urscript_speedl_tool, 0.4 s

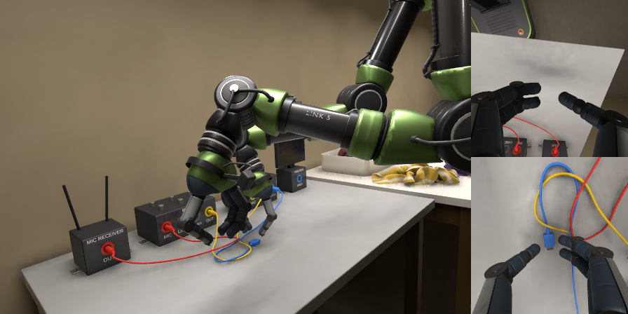R 24 337 804, -10 100 0, -81 -8 57, 28, tips 0 -23 145, 12 22 146, -12 22 146. L -47 233 515, 0 100 0, -72 0 -69, 24, tips 0 21 130, 12 -20 130, -12 -20 131. Base. Camera 385, -1 18 98, 100 7 0

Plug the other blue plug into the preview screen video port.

speedl(in_tool([-0.003, -0.002, 0.055, 0.09, -0.09, -0.02]), a=5) # right
rq_move(197) # right
set_thumb([0.000, 0.000, 0.000]) # right
set_index([0.000, 0.000, 0.000]) # right
set_middle([0.000, 0.000, 0.000]) # right
speedl(in_tool([0.000, 0.001, 0.001, 0.00, 0.00, 0.00]), a=5) # left
rq_move(206) # left
set_thumb([0.000, 0.000, 0.000]) # left
set_index([0.000, 0.000, 0.000]) # left
set_middle([0.000, 0.000, 0.000]) # left
set_base([0.000, 0.000, 0.000])
